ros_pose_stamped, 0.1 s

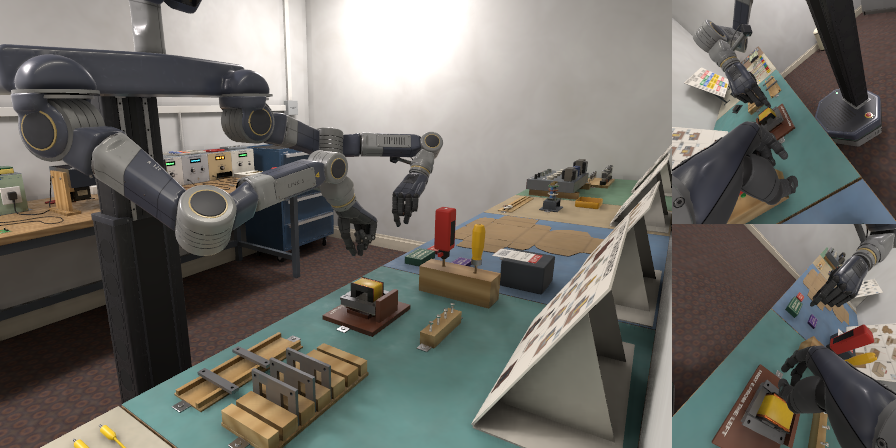R 350 278 140, 7 -10 -99, 0 99 -10, 3, tips 18 56 117, 21 87 125, 5 61 104, -9 33 67, -19 34 62. L 335 546 163, -1 -4 -100, 1 100 -4, 15, tips 15 -26 125, 15 -68 126, 6 -43 74, -10 -40 66, -21 -39 60. Base. Camera 934 -541 479, -59 77 -25, 79 61 -2
right_pose: {position: {x: 0.3504, y: 0.2783, z: 0.1403}, orientation: {x: 0.000, y: 0.998, z: -0.051, w: 0.034}}
right_gripper: {position: 0.0029}
right_thumb: {thumb_x: 0.0184, thumb_y: 0.0563, thumb_z: 0.1169}
right_index: {index_x: 0.0206, index_y: 0.0871, index_z: 0.1250}
right_middle: {middle_x: 0.0050, middle_y: 0.0612, middle_z: 0.1040}
right_ring: {ring_x: -0.0087, ring_y: 0.0327, ring_z: 0.0673}
right_little: {little_x: -0.0193, little_y: 0.0336, little_z: 0.0621}
left_pose: {position: {x: 0.3350, y: 0.5465, z: 0.1631}, orientation: {x: -0.003, y: -1.000, z: 0.022, w: 0.005}}
left_gripper: {position: 0.0151}
left_thumb: {thumb_x: 0.0150, thumb_y: -0.0257, thumb_z: 0.1245}
left_index: {index_x: 0.0154, index_y: -0.0681, index_z: 0.1256}
left_middle: {middle_x: 0.0063, middle_y: -0.0434, middle_z: 0.0741}
left_ring: {ring_x: -0.0099, ring_y: -0.0403, ring_z: 0.0664}
left_little: {little_x: -0.0214, little_y: -0.0391, little_z: 0.0598}
base: {forward: 0.0000, left: 0.0000, turn_left: 0.000}

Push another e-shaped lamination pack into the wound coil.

right_pose: {position: {x: 0.3542, y: 0.2668, z: 0.1405}, orientation: {x: 0.000, y: 0.999, z: -0.042, w: 0.032}}
right_gripper: {position: 0.0067}
right_thumb: {thumb_x: 0.0183, thumb_y: 0.0558, thumb_z: 0.1177}
right_index: {index_x: 0.0206, index_y: 0.0872, index_z: 0.1249}
right_middle: {middle_x: 0.0040, middle_y: 0.0702, middle_z: 0.1090}
right_ring: {ring_x: -0.0088, ring_y: 0.0325, ring_z: 0.0668}
right_little: {little_x: -0.0184, little_y: 0.0335, little_z: 0.0625}
left_gripper: {position: 0.0146}
left_thumb: {thumb_x: 0.0151, thumb_y: -0.0261, thumb_z: 0.1249}
left_index: {index_x: 0.0152, index_y: -0.0678, index_z: 0.1256}
left_middle: {middle_x: 0.0062, middle_y: -0.0435, middle_z: 0.0741}
left_ring: {ring_x: -0.0100, ring_y: -0.0407, ring_z: 0.0664}
left_little: {little_x: -0.0203, little_y: -0.0391, little_z: 0.0596}
base: {forward: 0.0001, left: 0.0000, turn_left: 0.000}
